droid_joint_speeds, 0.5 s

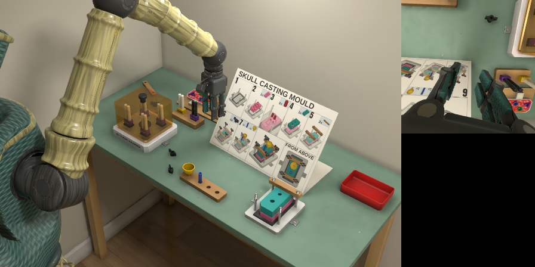R joints 149 2 -14 104 7 -46 11, 722 -358 156, 0 -1 -100, 48 88 -1, 42. Torso joints 536. Base. Camera -669 -1052 1230, 70 38 -60, 47 -88 0

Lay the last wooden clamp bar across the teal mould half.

[-0.11, -0.08, 0.37, -0.24, -0.16, -0.11, -0.35, 0.62, 0.000, 0.000, 0.000, 0.000]
